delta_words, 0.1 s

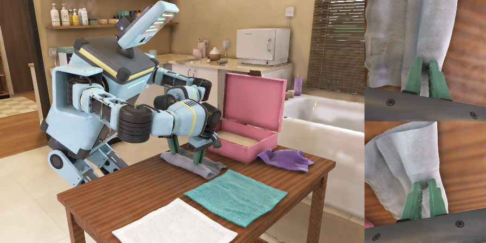R 48 522 1094, -18 97 18, -72 -1 -69, 12. L -44 522 1191, 18 97 -18, -72 0 -69, 12. Base. Camera 1287, -1 31 95, 100 3 0

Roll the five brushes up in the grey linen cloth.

R down 3 near 1 L down 1 B500500500
